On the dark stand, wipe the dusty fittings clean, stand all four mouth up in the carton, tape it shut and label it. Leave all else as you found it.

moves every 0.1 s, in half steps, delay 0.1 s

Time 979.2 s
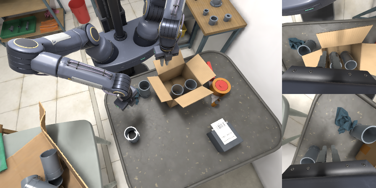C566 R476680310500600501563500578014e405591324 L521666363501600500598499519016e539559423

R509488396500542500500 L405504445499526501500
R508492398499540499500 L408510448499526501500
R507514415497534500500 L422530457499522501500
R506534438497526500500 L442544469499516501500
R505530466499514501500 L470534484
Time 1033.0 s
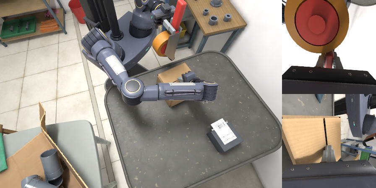C566 R545682352467568566470426561000e485636312 L530615367544500410589512544022e527559472

L418550447498500504500
R498504504 L425556446
L431564444497500503500
L443566449497502503500e477568349
L469542471e488546417
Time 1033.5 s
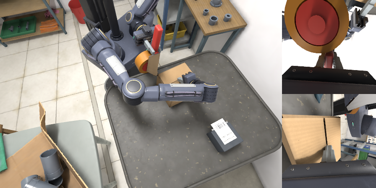C566 R545682352467567567471426560000e486637313 L510630353544500410589515544022e535571423

L489516491e497518473
hold
hold
hold
L500496503
L503518495
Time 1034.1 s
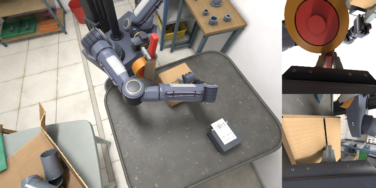C566 R545682352467567567471426560000e486637313 L507634350543500410589515543022e533576412

L508556476
L518580463
L528572456
L538548455
L544522453
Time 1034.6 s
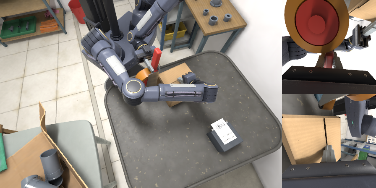C566 R545682352467567567471426560000e486637313 L512649342544499410589515543022e534587401

L541502455
L535496458501500499500e525502516
L527496470
L519498491
L514496504
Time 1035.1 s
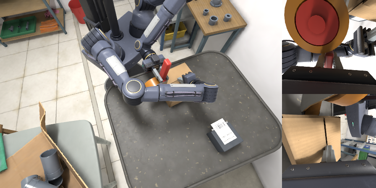C566 R545682352467567567471425560000e486637312 L521651332544500410589514543022e539589403

L514496509
L509496508
L505496506
hold
hold
L505490506500498500500
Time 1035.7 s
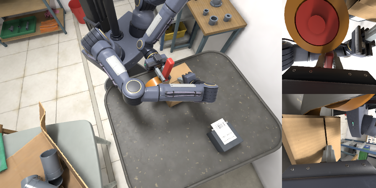C566 R545682352467567567471426560000e486637312 L523650333543500410589516543022e541588405

L509480508499498501500
L514476509497500503500
L514476509496500504500
L515476511498500504500
L514474509498500504500
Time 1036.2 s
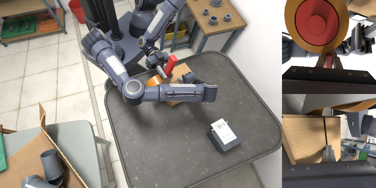C566 R545682352467567567471426560000e486637313 L525647334544500410588521543022e543586409

L518474511497498505500
L518478511497498505500
L519478512495500507500
L519478512495500507500
L519478512495500507500
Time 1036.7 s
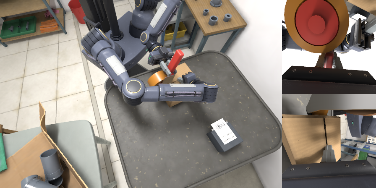C566 R545682352467567567471426560000e486637313 L529641335543500410586529542022e546582416

L519480512495498507500
L519482512497498505500
L518484511498500504500
L518488511498500504500
L518490511496500504500
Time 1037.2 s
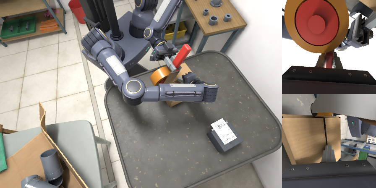C566 R545682352467567567471426560000e486637313 L534637338544500410583537540022e549579423

L518494511496500504500
R498500504 L518494511497500503500
R498490504 L519498512
R501478499 L519498512501498499500
R508474476496500498500 L519500512501498499500
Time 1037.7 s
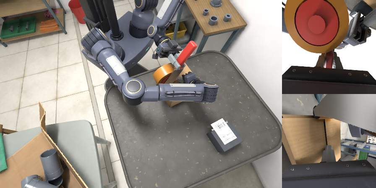C566 R545682352467567567471426560000e486637312 L538636340543500410581544539022e551578428

R515480451493500495500 L516500509501500499500
R516492440489500494500 L514502509500500500500
R515502441488500495500 L511502509
R509512459490500495500 L509502508499500501500
R505516479493500495500 L512502508
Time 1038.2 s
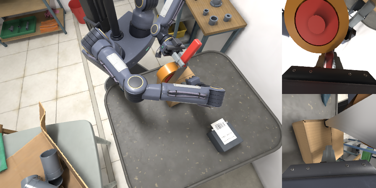C566 R548679340469572562469431565000e488633315 L542636342544500410580545539022e552577432

R502516493 L516504509499500501500
R499514499 L520504514500500503500
R499512501 L529506517498500504500
R499508501 L533506519498500504500
L536508519497500505500
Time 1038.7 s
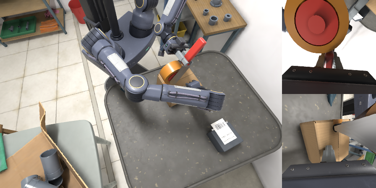C566 R549683337471574560467433567000e489634315 L547637344544500410579549538022e554577436

L539508519497500505500
L540508521497500505500
L537506520498500504500
L536506519498500504500e515508532
L537506520498500504500
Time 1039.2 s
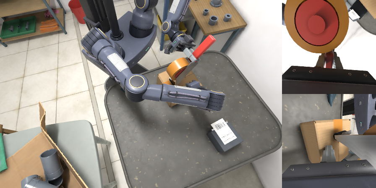C566 R549683337471574560467433567000e489634315 L557638349543500410575556536022e558578444

L537508520498500504500
L537506520498498504500
L539508519498498504500
L540508521498500504500
L540510521497500505500
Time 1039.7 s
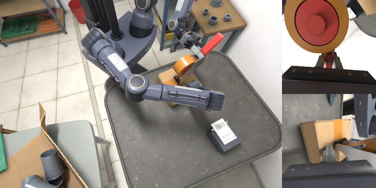C566 R549683337471574560467433567000e489634315 L566640354544500410570562534022e561580452

L540510521497500505500
L540512521497500505500
L540512521497500505500
L541512522497500505500
L541512522498498504500
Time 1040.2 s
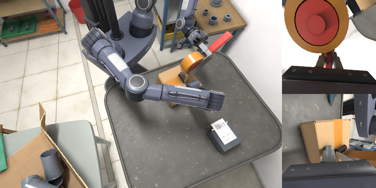C566 R549683337471574560467433567000e489634315 L577642359543499410564570531022e564582460

L541512522498498504500
L540512521498500504500
L543512521497500505500
L541512522497500505500
L540512521498500504500
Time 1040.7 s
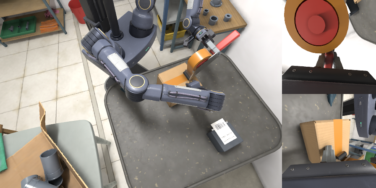C566 R549683337471574560467433567000e489634315 L587645364544500410558577528022e566585466

L540510521498500504500
L534510517498500504500
L532510517498500504500
L526508514500498503500
L522506513499498501500
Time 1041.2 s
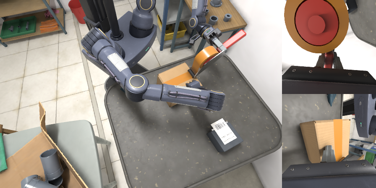C566 R549683337471574560467433567000e489634315 L597648369543500410551582525022e567588471

L518506508500500500500
L515508508500500500500
L511510506500500500500
L507510505
L503510503499500501500
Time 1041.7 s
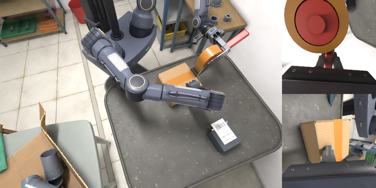C566 R549683337471574560467433567000e489634315 L602650371544500410549584524022e568590473

L501510501497500503500
L497512500
L495514497
L490516495
L486518494
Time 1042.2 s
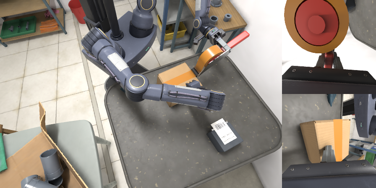C566 R549683337470574560467433567000e489634315 L604652372544499410546586522022e570592474

L483516493
hold
hold
L486508494
L488506495
L492502497
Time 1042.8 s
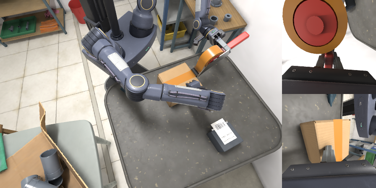C566 R549683337470574560467433567000e489634315 L604653372545499411546586522022e571594474

L494500500504502496500
L497504500
L499508501
L494512500
L489512497
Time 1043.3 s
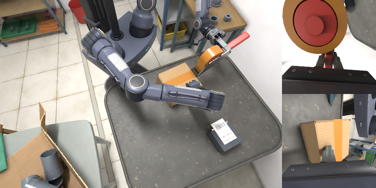C566 R549683337471574560467433567000e489634315 L605653372544499410546586522022e570593474

L486502494
L488498495
hold
hold
hold
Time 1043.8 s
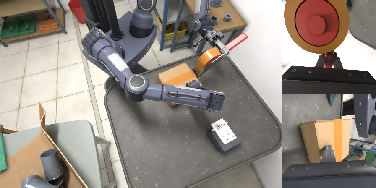C566 R549683337470574560467433567000e489634315 L603656372544500410550583525022e571594473

L493506495
L495516497
L495524497
L493528498
L493530498
L492526497
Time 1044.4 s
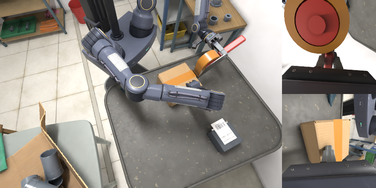C566 R549683337470574560467433567000e489634315 L603661372544500410550583524022e574599472

L485508492500502497500
L472490487505502488500
L464472484510500481500
L461466481510500478500
L464466481510500481500
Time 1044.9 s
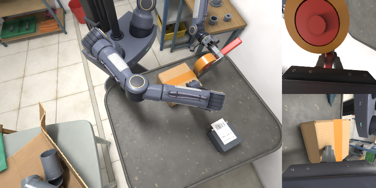C566 R549683337470574560467433567000e489634315 L599662370544500410558576529022e575599469

L467470484508500482500
L468474486507502483500
L472478487506502486500
L479486492503500495500
hold
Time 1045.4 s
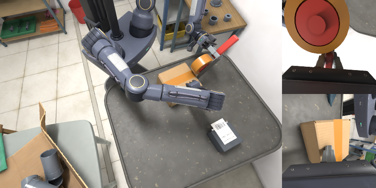C566 R549683337470574560467433567000e489634315 L592656366544500410572560535022e571592464

hold
hold
R499470501 L516492509495500510500
R493438498497502500500 L539484519494500514500
R474420483489504497500 L548454527494500511500
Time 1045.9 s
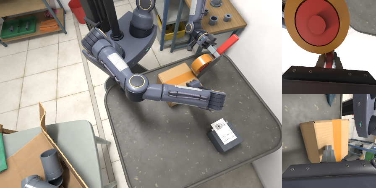C566 R549679337471574560468433567000e489633315 L594655367544500410571561535022e571592465

R451434466481508493500 L538428522
R431448447472510490500 L532406517
R421460439468512488500 L523400514
R420466438467512490500 L510398518499498499500
R420464438467512490500 L497400521502496493500
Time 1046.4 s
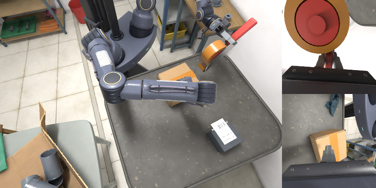C566 R535665326481587544469452582000e470615307 L603636372544500410569564534022e559579474

R419464436467512490500 L475406526513492478500
R417464435465512488500e392436505 L456414529522488462500
R417464435465512488500e396442516 L440422529527486455500
R420464438468512488500 L436428530525486456500
R420462438467512490500 L433428533525486456500
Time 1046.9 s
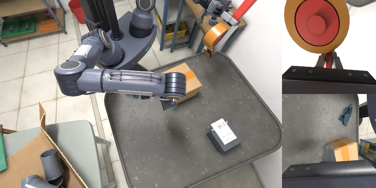C566 R514656309494598517476482595000e442598307 L594614379552501414580536549022e534563479

R423464441469512490500 L436436530526486460500
R451476463481506493500 L464478508525494486500
L495522483525502513500
R501500499499500501500 L513548470525506528500
R503500503 L510552472527506530500
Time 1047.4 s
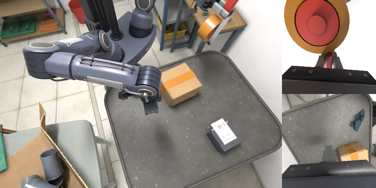C566 R502651299500600500481500598000e425586316 L585608380556514418581512558022e514558483

L501546480525504528500
L497544484527504527500
L494540487526504525500
L492536491523504522500e521500481
Re500506494 L489534494524502521500e515498478
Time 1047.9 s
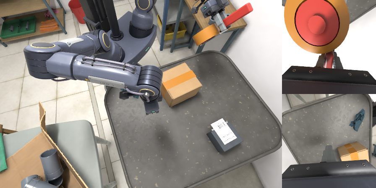C566 R502651300500600500481500598000e425586316 L585621375546545423580517558022e521559481

L483534493527502524500
L484536501531502526500
L480534505531502526500
L475530509531502523500
R499498501 L472526511534502523500
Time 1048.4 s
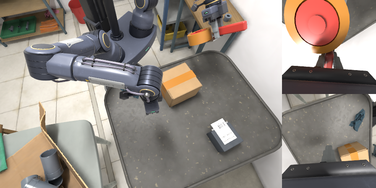C566 R502651300500600500481500598000e425587315 L582630375533571438577518561022e526559475

L472522514534502523500
L469516517534502523500
L468512521536500522500
L466506525536500522500
L466502528536500519500
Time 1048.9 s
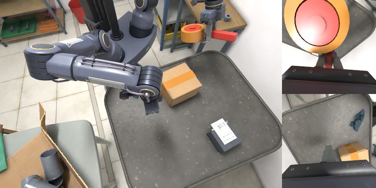C566 R502651300500600500481500598000e425587315 L574635379516591463575513565022e531560469

L464496529537500518500
L463490531537500518500
L463484533537500518500
L469482531533500513500
L482488519521498508500
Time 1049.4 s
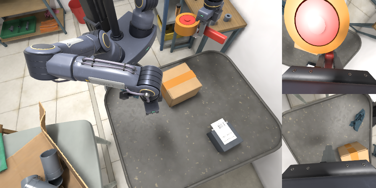C566 R502651299500600500481500598000e425587315 L566634386502600494574503567022e534561462

L493494507
hold
hold
B503499498
B513494489
B527487476
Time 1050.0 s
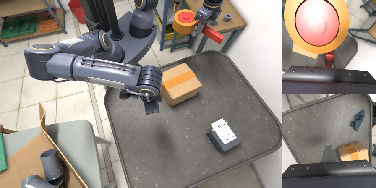C566 R502650299500600500482500598000e425587315 L564633387500600499573500568022e535561459

B538482465
L499498496 B543479460
B539481464
L496494504501500501500 B527488476
B512495489
